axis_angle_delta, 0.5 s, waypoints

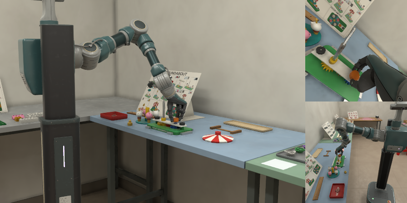R 19 -592 64, 0 0 -100, 30 -95 0, 25, tips 15 25 124, 24 65 125, 5 65 125, -10 42 56, -22 42 51. Base. Camera -1556 307 424, 89 -44 -15, -44 -90 0

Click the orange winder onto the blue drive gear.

position: 0.1 0.0 -1.4; gripper: 1.0; thumb: 0.4 3.4 -1.3; index: -0.3 -1.6 -0.6; middle: 0.0 -1.6 -0.7; ring: 0.0 -0.1 0.1; little: 0.0 0.0 0.0
base: 0.0 0.0 0.0
